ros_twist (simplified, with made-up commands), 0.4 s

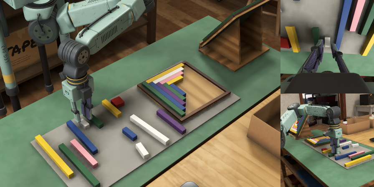R 583 -101 854, 0 0 -100, 4 -100 0, 24. Base. Camera 1419 -580 1769, -57 50 -66, 66 75 0

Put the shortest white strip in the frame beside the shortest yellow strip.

twist: {linear: {x: -0.002, y: -0.001, z: -0.036}, angular: {x: 0.00, y: 0.00, z: -0.02}}
gripper: {position: 0.024}
cmd_vel: {linear: {x: 0.000, y: 0.000}, angular: {z: 0.000}}
